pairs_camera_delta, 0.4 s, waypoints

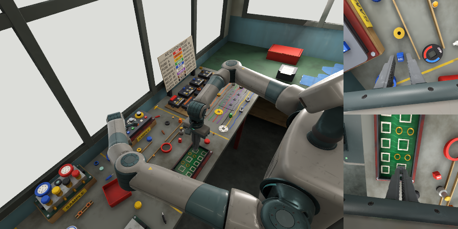R 131 166 1030, 7 72 69, -76 -40 51, 6. L -246 215 1072, 7 72 69, 58 53 -62, 30. Camera 907, -7 -72 -69

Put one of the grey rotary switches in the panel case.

R: position x=+1 y=+3 z=+3 rotation rx=+0.0 ry=+0.0 rz=+0.1 grip=-6 | L: position x=+0 y=+0 z=+0 rotation rx=-0.1 ry=+0.0 rz=+0.0
